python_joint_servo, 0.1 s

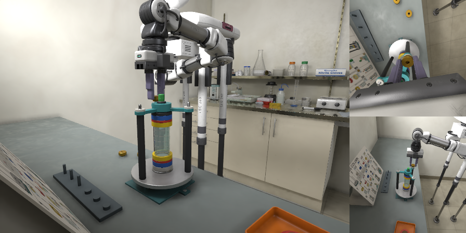R joints -87 104 78 95 75 101 83, 643 315 243, 0 0 -100, -100 6 0, 28. Torso joints 676. Base. Camera 1073 735 302, -76 -62 -20, -63 78 0
arm.servo_j([-1.524, 1.812, 1.356, 1.656, 1.306, 1.756, 1.452])
arm.gripper.move(0.028)
torso.move(0.676)
base.move(0.000, 0.000, 0.000)

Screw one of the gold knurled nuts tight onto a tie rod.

arm.servo_j([-1.525, 1.796, 1.342, 1.667, 1.323, 1.763, 1.992])
arm.gripper.move(0.019)
